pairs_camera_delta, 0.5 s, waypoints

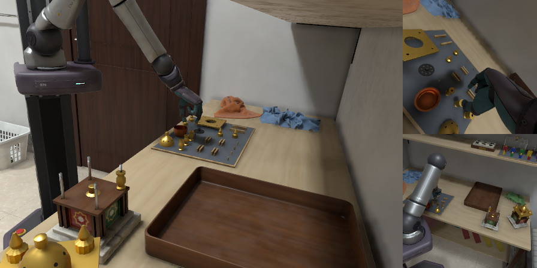R -42 -56 1121, -8 93 37, 100 8 2, 19, tips 15 23 124, 15 71 126, 7 43 74, -10 40 66, -21 40 59. Camera 472, 8 -93 -37

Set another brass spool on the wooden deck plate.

position x=+6 y=+18 z=+40 rotation rx=+0.2 ry=-2.5 rz=-1.1 grip=+1 thumb thumb_x=+0 thumb_y=+1 thumb_z=+0 index index_x=+0 index_y=-1 index_z=+0 middle middle_x=+0 middle_y=+0 middle_z=+0 ring ring_x=+0 ring_y=+0 ring_z=+0 little little_x=+0 little_y=+0 little_z=+0
